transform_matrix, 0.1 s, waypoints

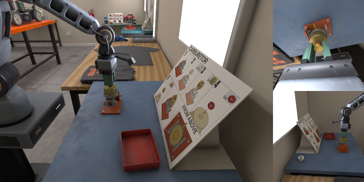R 452 99 133, 1 0 -100, -5 -100 0, 25. Camera 591 -518 427, -3 87 -48, 100 4 0
matrix: 0.999 -0.052 0.010 0.452 -0.052 -0.999 -0.001 0.099 0.010 0.001 -1.000 0.133; gripper: 0.025

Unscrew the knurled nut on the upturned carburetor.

matrix: 0.998 -0.057 0.011 0.452 -0.057 -0.998 -0.006 0.099 0.011 0.005 -1.000 0.133; gripper: 0.034
